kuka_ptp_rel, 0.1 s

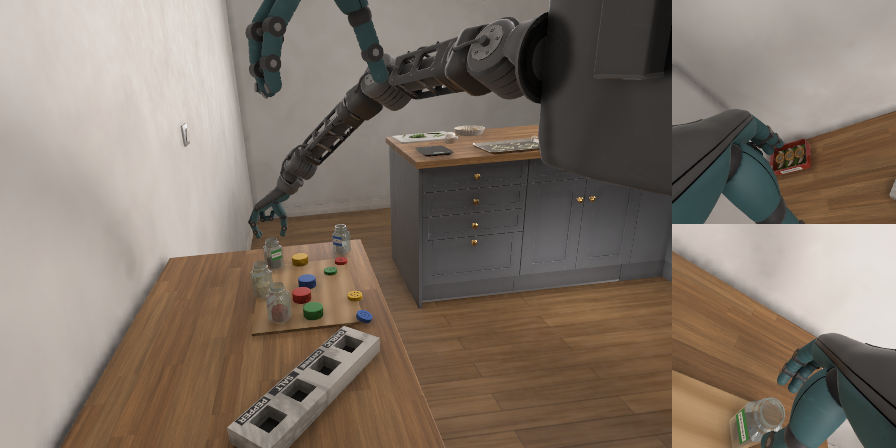R joints 32 87 -89 47 2 23 113, 299 -860 119, 0 0 -100, 87 -50 0, 54, tips 15 13 124, 24 82 125, 6 81 125, -10 40 66. L joints 111 14 -78 102 77 -101 85, 455 -59 573, 0 0 -100, -100 0 0, 96, tips 15 12 123, 21 -106 124, 4 -106 125, -13 -107 122. Torso joints 572. Base. Camera 639 349 591, -39 -85 -35, -90 43 -6

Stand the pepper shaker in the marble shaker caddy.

R: PTP_REL {A1 -0.76, A2 -1.49, A3 0.19, A4 -2.07, A5 1.31, A6 0.58, A7 -1.09}
R: GRIP(47.5)
R: SET_thumb({thumb_x 0.0, thumb_y 2.7, thumb_z 0.0})
R: SET_middle({middle_x 0.0, middle_y -1.2, middle_z 0.0})
R: SET_ring({ring_x 0.0, ring_y 0.0, ring_z -1.0})
L: PTP_REL {A1 -0.01, A2 -0.08, A3 0.01, A4 -0.04, A5 -0.01, A6 0.02, A7 0.06}
